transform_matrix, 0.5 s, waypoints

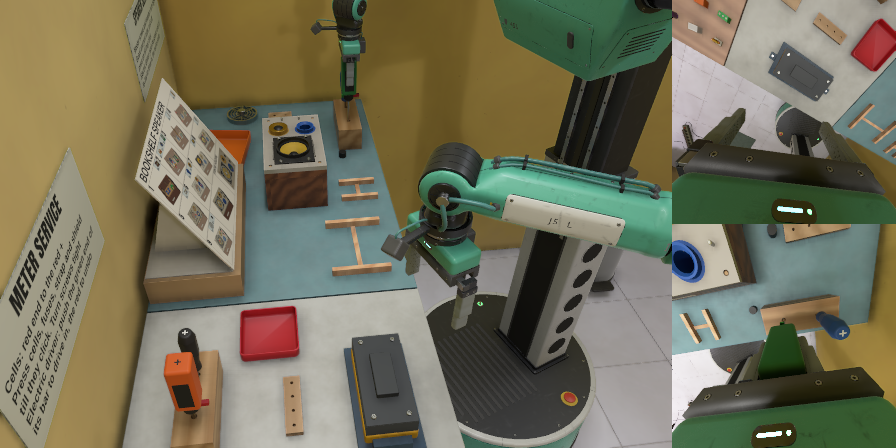R 216 -606 212, 1 -1 -100, -36 -93 0, 42. L 550 288 333, 0 0 -100, 0 -100 0, 110. Base. Camera 938 737 963, -34 -68 -65, -89 46 -1
right matrix: 0.933 -0.360 0.006 0.216 -0.360 -0.933 -0.005 -0.606 0.007 0.003 -1.000 0.212; gripper: 0.042
left matrix: 1.000 0.001 -0.003 0.550 0.001 -1.000 0.001 0.288 -0.003 -0.001 -1.000 0.333; gripper: 0.110
base: 0.000 0.000 0.000

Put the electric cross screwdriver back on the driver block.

right matrix: 0.933 -0.359 0.004 0.215 -0.359 -0.933 -0.012 -0.605 0.008 0.010 -1.000 0.201; gripper: 0.032
left matrix: 1.000 0.001 -0.002 0.550 0.001 -1.000 -0.001 0.289 -0.002 0.001 -1.000 0.333
